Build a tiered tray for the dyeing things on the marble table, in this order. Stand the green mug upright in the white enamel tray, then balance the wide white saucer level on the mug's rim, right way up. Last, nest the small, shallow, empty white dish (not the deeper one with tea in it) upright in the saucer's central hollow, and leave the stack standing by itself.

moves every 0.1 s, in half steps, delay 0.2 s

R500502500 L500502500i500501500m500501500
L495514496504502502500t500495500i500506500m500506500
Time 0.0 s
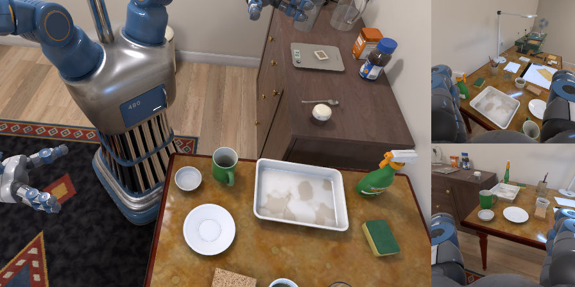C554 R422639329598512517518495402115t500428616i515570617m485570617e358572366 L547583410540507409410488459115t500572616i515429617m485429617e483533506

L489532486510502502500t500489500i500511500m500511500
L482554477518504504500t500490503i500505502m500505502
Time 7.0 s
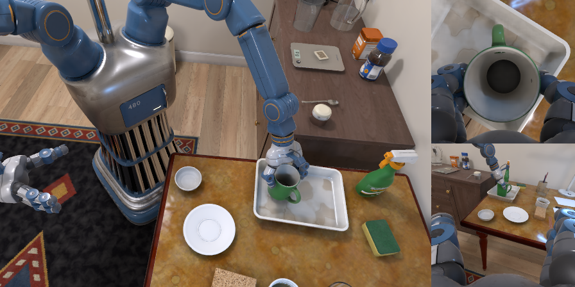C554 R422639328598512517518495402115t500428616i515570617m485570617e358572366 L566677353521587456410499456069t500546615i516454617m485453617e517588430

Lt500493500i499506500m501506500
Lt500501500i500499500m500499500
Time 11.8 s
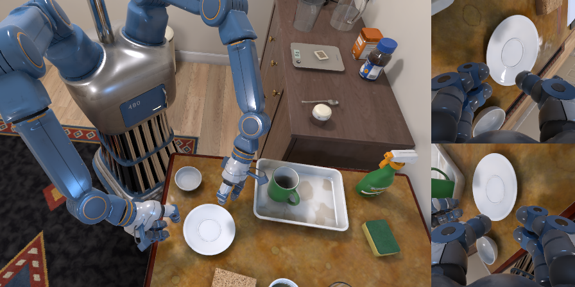C554 R485679316567574509431566471029t500474616i515525617m485525617e421585356 L522681338471580447457440433030t500527616i515475617m485474617e516595427

R512520499510508507500
R502508501 L500504500
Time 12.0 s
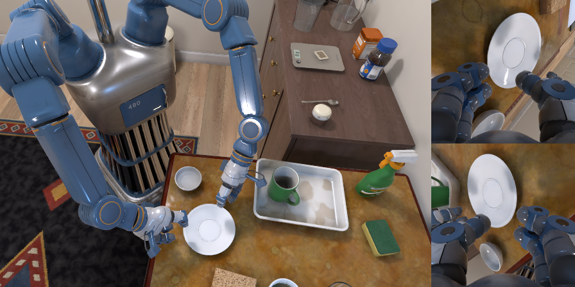C554 R488682315563576512427564478030t500473616i515525617m485525617e425588357 L522683338470578446460438432030t500527616i515475617m485474618e516596427

R500502500
hold
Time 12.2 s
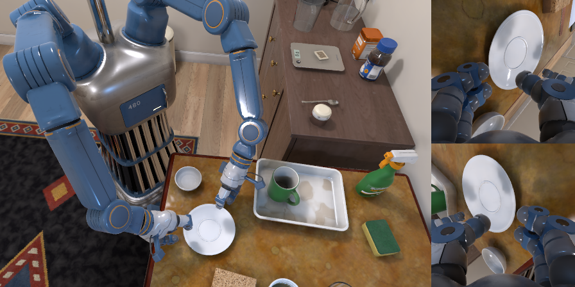C554 R490684315561578514424563483030t500473616i515526617m485526617e427591357 L521685338469578445462437432030t500527616i515475617m485474618e517598427

Rt500503500i500498500m500498500 L500504500t500497500i500502500m500503500
R499510502t500505500i500496500m500496500 L498512499t500495500i500504500m500505500
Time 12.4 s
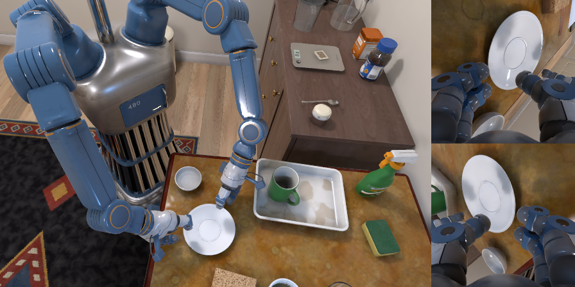C554 R490684315561578514424563483030t500473616i515526617m485526617e427591357 L521684338469578445462437432030t500527616i515475617m485474618e517598427

R501520503t500505500 L497520501m500505500
R504526502t500505500i500495500m500495500 L498524499t500495500i500505500m500506500
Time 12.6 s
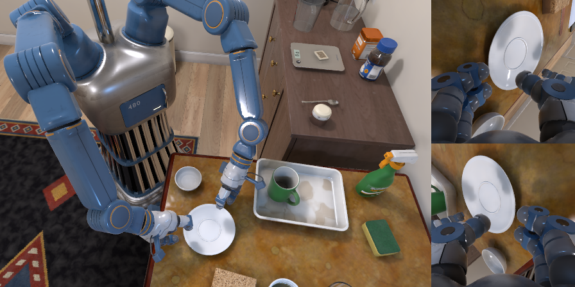C554 R490685315561578513424563483030t500473616i515525617m485525617e427591357 L521685338469578445462437432029t500527616i515475617m485474618e517598427

R504526502i500495500m500495500 L499524497t500498500i500503500m500502500
R504524502t500505498i500497499m500497499 L497524497t500496498i500503499m500504498
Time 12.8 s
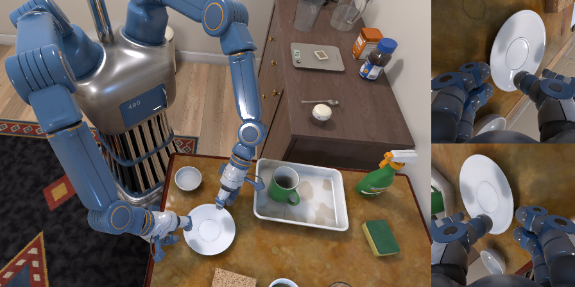C554 R490687315561578513424563483023t500477616i515523617m485523617e428594356 L521687338469578445462437432023t500523616i515477617m485478618e517601427

R505522502t500501500i500498500m500498500 L497524497t500499500i500502500m500502500
R508518501t500504498i500498499m500498499 L496520494t500497499i500502499m500503499
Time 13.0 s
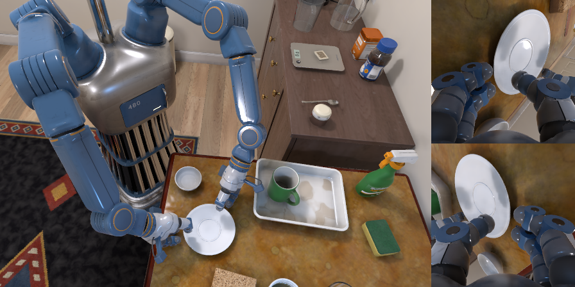C554 R490689315561578513424563483020t500479616i515521617m485521617e428595356 L521689337469578445462437432020t500521616i515479617m485480618e517602426

R508514501t500499501i500499501m500499501 L496514494t500494497i500505498m500505498
R504508502 Lt500491495i500507497m500508496
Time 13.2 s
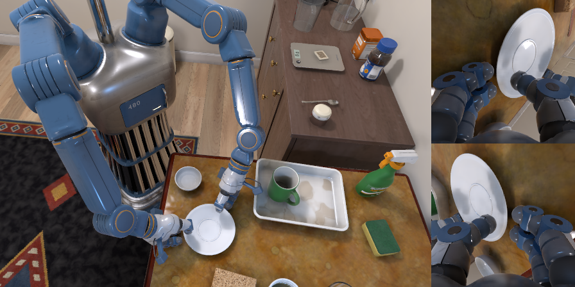C554 R491692315561578513424563483016t500481615i515519617m485519617e429597356 L521692337469578445462437432017t500520615i515480617m485481617e516605426

Lt500501501i500499501m500499501
Rt500499500
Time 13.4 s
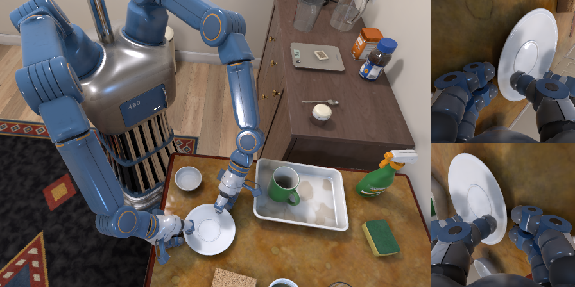C554 R492693315561578513424563483014t500481615i515518617m485518617e429598356 L520693336469578445462437432011t500517614i515483616m485483616e515606425

hold
Rt500503500i500498500m500498500 L500504500t500501502i500499502m500500501
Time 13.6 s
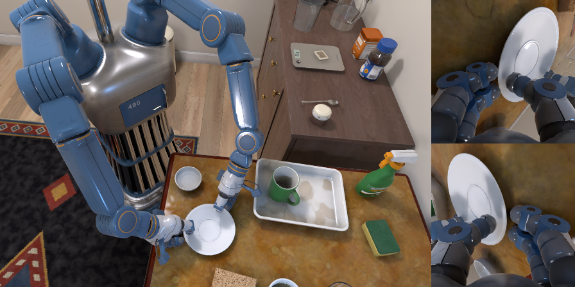C554 R492693315561578513424563483015t500480616i515518617m485517617e429598356 L520693336469578445462437432006t500514612i515485615m485486615e515606425

Rt500505500i500495500m500495500 Lt500497501i500502502m500503501
Ri500495501m500495501 L500506500t500496500i500503501m500504501
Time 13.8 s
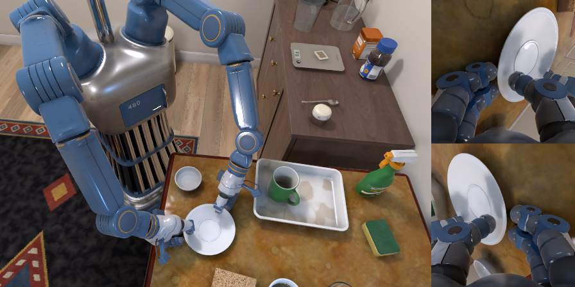C554 R492693315561578513424563483015t500480616i515517617m485517617e429598356 L520693336469578445462437433012t500519615i515484616m485484617e515606425

R502504501t500505500i500494503m500494503 Lt500495500i500504502m500506503
Rt500505500i500493502m500493502 L498504499t500495500i500506503m500506502
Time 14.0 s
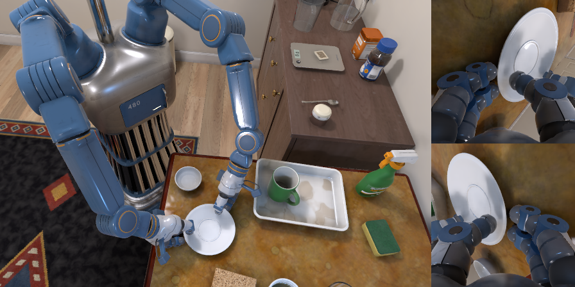C554 R492693315561578513424563483010t500483616i515515618m485515617e429599356 L520693336469578445462437432010t500517616i515485617m485485617e515606425

Rt500505500i500493500m500493500 Lt500495500i500506502m500507500
Rt500505500i500493498m500493498 Lt500495500i500507500
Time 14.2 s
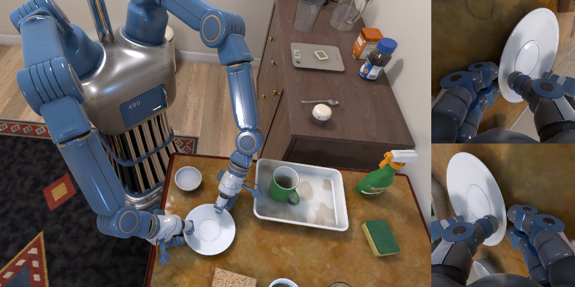C554 R492693315561578513424563483006t500485616i515513620m485513620e429599356 L520694336469578445462437432006t500515616i515486618m485487620e515607425

Rt500503499i500497499m500497499 Lt500497499i500504498m500503499
Rt500508493i500491495m500492495 Lt500492494i500509495m500508496
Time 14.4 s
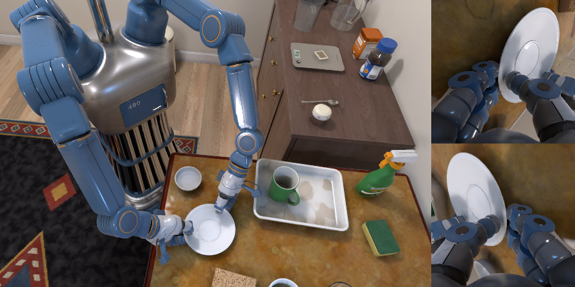C554 R492693315561578513424563483000t500488616i515510621m485510620e429599356 L520694336469578445462437432000t500512616i515489621m485490620e515607425

Rt500516487i500483490m500484490 L498502499t500484486i500516489m500516490
R504500502t500520482i500478485m500479485 L499502497t500480482i500520485m500520485
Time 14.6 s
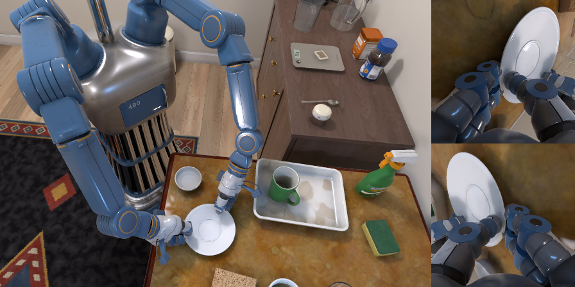C554 R492694315561578513424563483000t500488617i515510620m485509620e429599356 L520694336469578445462437432000t500511616i515490620m485491620e515607425

Rt500518484i500480486m500481487 L499502497t500482484m500519487
R504502502 L497502497i500520487
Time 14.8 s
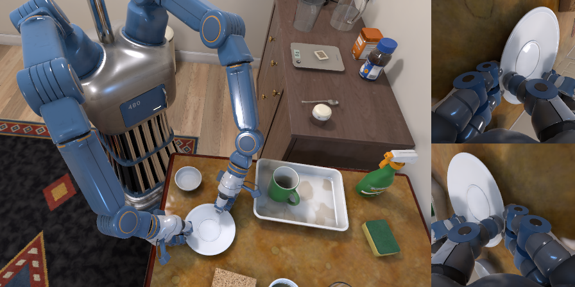C554 R492693315562578513424563483000t500490614i515508619m485507619e429599356 L520694336469578445462437432000t500509614i515492619m484493619e515607425

Rt500517485
R503500503
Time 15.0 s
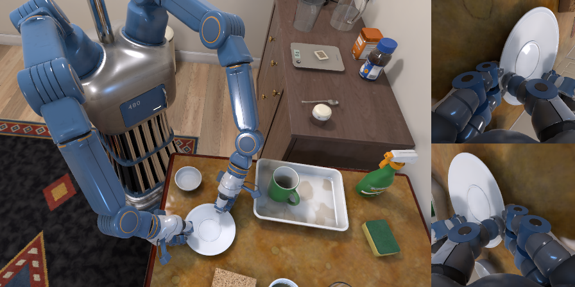C554 R493693315562578513424563483000t500491614i515508619m485507619e430599356 L520694336469578445462437433000t500509614i515491619m484493619e515607425

Li500520486
hold
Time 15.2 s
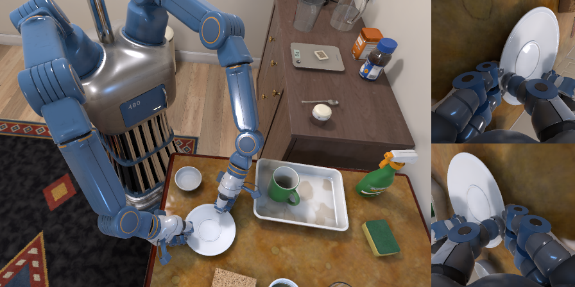C554 R493694315562578513424563483000t500491614i515508619m485507619e430599356 L520694335469577445462437433000t500509614i515492619m484493619e515607425

hold
R507480505 L498480499
R512456507 L503456503
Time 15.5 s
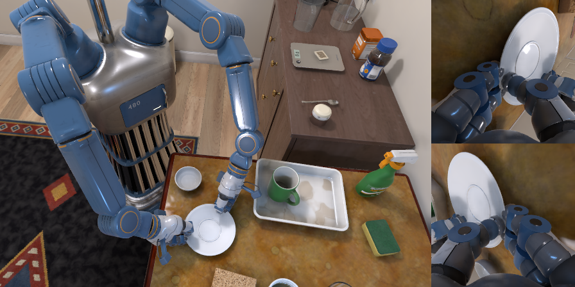C554 R493694315561578513424563483000t500491614i515508619m485507619e430599356 L520694335469577445462437433000t500509614i515492619m484493619e515607425

R517434510499498497500 L508436508499498497500
R520424513499496497500 L510426511
